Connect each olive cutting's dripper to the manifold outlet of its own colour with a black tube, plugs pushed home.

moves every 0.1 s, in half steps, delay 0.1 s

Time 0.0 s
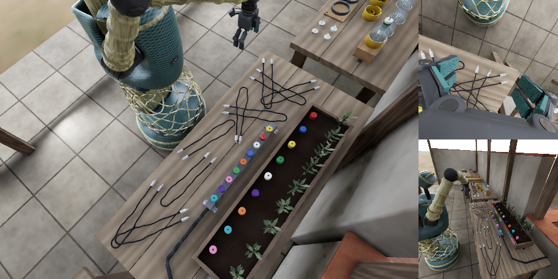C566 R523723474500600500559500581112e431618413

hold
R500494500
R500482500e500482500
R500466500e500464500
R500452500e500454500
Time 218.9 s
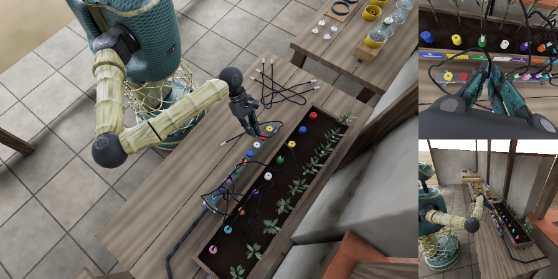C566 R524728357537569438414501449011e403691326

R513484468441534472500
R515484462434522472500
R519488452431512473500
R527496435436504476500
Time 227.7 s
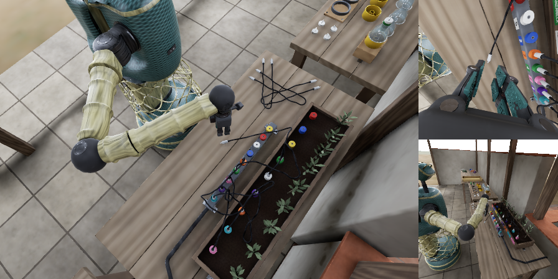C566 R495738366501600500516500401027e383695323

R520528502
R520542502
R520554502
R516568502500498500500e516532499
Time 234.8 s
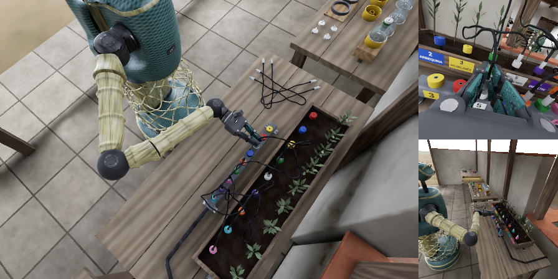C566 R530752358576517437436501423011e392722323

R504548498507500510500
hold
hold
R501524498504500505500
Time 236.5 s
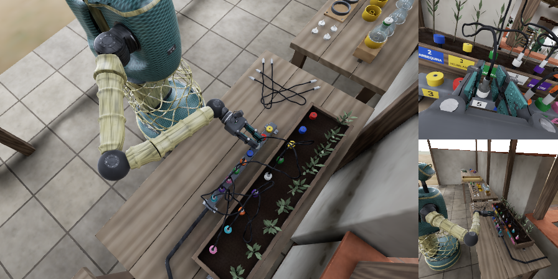C566 R530753358576517437436500423026e392722323

R462498532
R457490550503500502500
R459476574509500509500
R480470576518500520500e535494506
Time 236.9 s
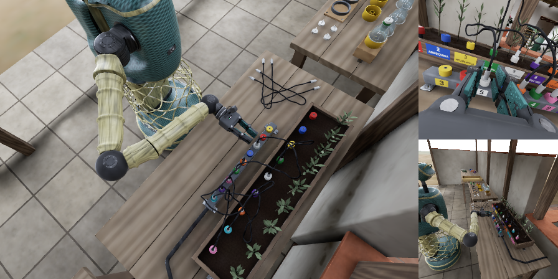C566 R522752367576519438436501423026e391721323

R507476559527500534500e549486508
R527486544535502544500
R540488541538500547500
R543488543541500549500
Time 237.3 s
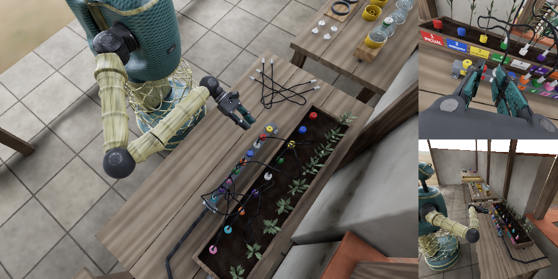C566 R524747379566551445436500423026e404715325

R546488543541500549500
R551490546541500549500e591478528
R557494548541500549500
R561496549541500546500
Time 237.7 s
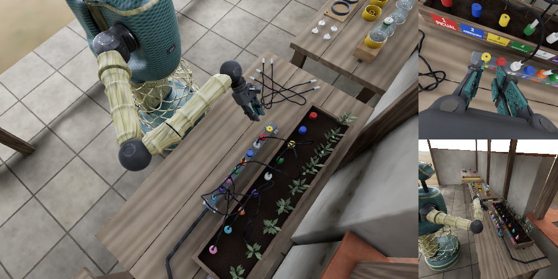C566 R534745389541584465436500423026e423709331

R568496553539502545500
R572500557537502544500
R583502559536500543500
R589506561534500539500
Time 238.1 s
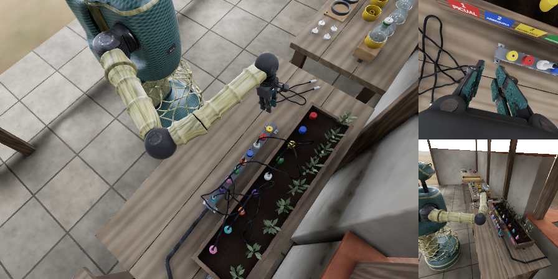C566 R550744400509599493435500424026e448708344

R597510564530500534500
R601518565523500526500
R605524566514502518500
R603532562507502507500
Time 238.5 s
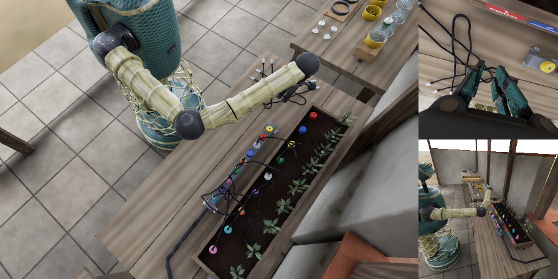C566 R571747414484598514435500424026e473710366

R589536551502500501500
R569538537
R549540525
R530536514
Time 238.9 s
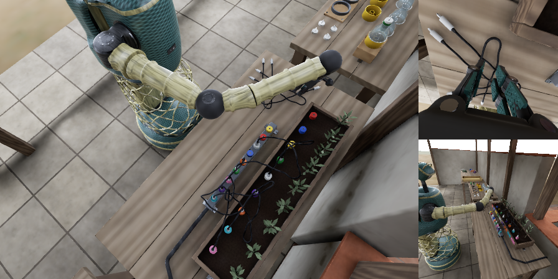C566 R589754425480597517435500424026e486711383

R515526503
R506516499
R501508498
R500504500
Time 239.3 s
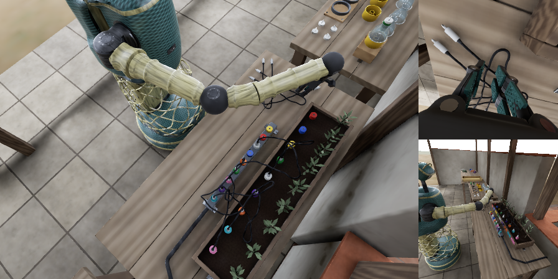C566 R592760426482597516435500424026e487713385

hold
hold
hold
hold
R501504498500502500494
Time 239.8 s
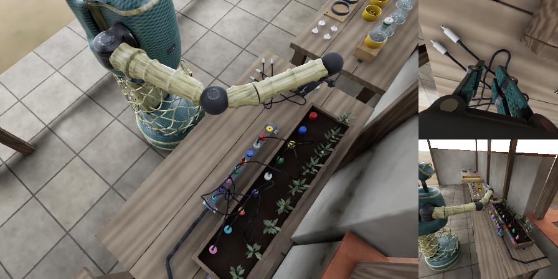C566 R592760426482597516435500424026e487713385

R502510497
R502520497
R500524497
R498526499e501474496
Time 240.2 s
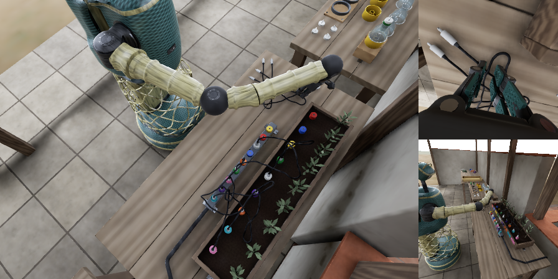C566 R592764426482597516434500425020e487715385

R497524500e499472494
R496516502e500498497
R498514503
hold
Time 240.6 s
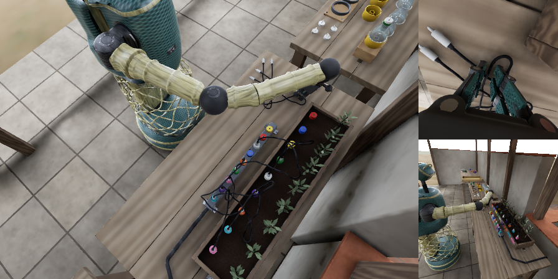C566 R592768426482597516434500425020e486712384

R499502502
hold
hold
R500500500500500500480
hold
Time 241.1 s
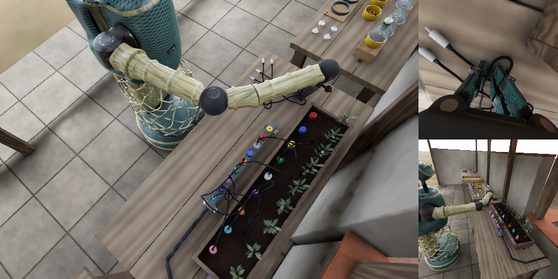C566 R592768426482597516434500425020e486713384

hold
hold
hold
hold
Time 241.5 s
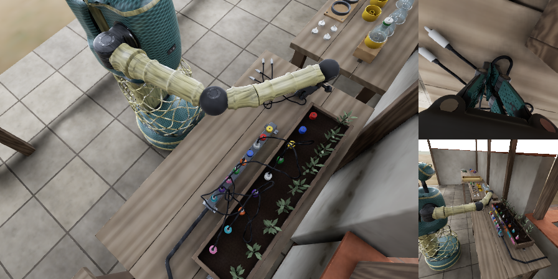C566 R592769426482597516434500425005e486713384

R499486502
R499470502
R496450502
R495434504
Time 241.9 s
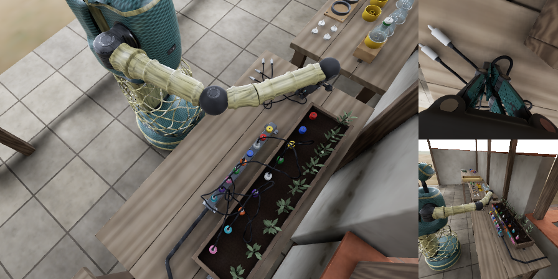C566 R591764426482597516434500425005e486709383

R493418507
R487406511
R483400513
R482400514
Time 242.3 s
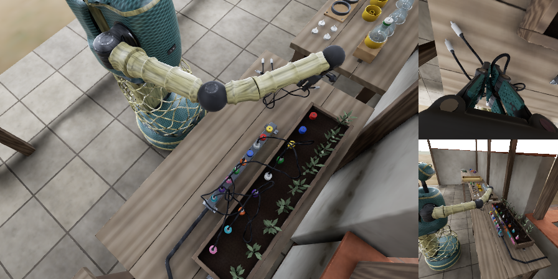C566 R589746428483597515434500425005e485699382

R481402516e489428502
R480402515e489422505
R478400516e483412507
R478402516e486422510
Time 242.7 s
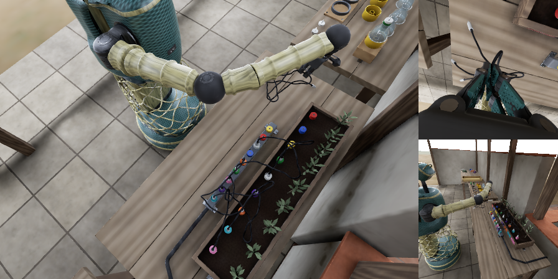C566 R585724431482597516434500425005e482682383

R478402516e483422513
R478404516e481420516
R478402516e484430518
R480404518e483426524
